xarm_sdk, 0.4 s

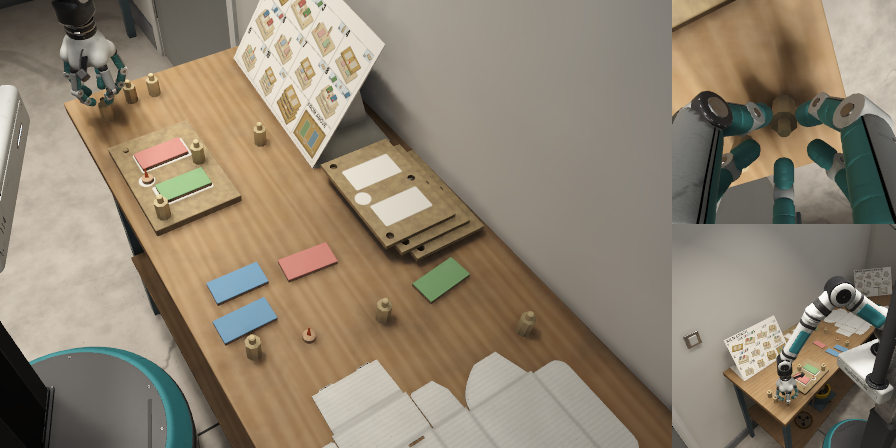R 225 481 74, 0 0 -100, -59 81 0, 40, tips 0 -28 147, 27 -9 147, 17 23 146, -16 22 147, -27 -9 146. Base. Camera 492 -687 984, 14 62 -77, 98 -18 4
arm.set_servo_cartesian([224.9, 480.5, 73.9, 179.9, -0.1, -144.0])
arm.set_gripper_position(216)
arm.move_thumb(0.0, -28.4, 146.5)
arm.move_index(27.2, -8.9, 146.6)
arm.move_middle(16.6, 22.7, 146.4)
arm.move_ring(-16.5, 22.5, 146.8)
arm.move_little(-27.2, -8.9, 146.5)
base.move(0.0, 0.0, 0.0)

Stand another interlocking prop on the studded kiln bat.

arm.set_servo_cartesian([224.7, 482.2, 35.2, 179.8, 0.1, -144.0])
arm.set_gripper_position(147)
arm.move_thumb(0.0, -20.6, 147.0)
arm.move_index(19.1, -6.2, 146.9)
arm.move_middle(11.9, 16.6, 146.6)
arm.move_ring(-11.7, 15.9, 147.1)
arm.move_little(-19.6, -6.3, 146.7)
